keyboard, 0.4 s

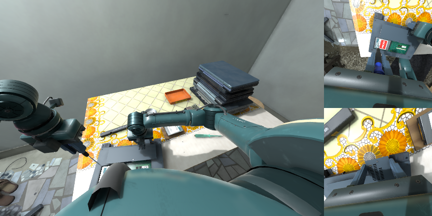R -97 532 291, 0 98 18, 100 -2 10, 63. L -271 343 156, 5 100 0, 99 -5 10, 17. Base. Head -20 45. Camera 574, 0 71 71, 100 0 0

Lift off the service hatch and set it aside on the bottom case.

R> d4 f9 w18 x5 L> a2 s20 i1 j2 x17
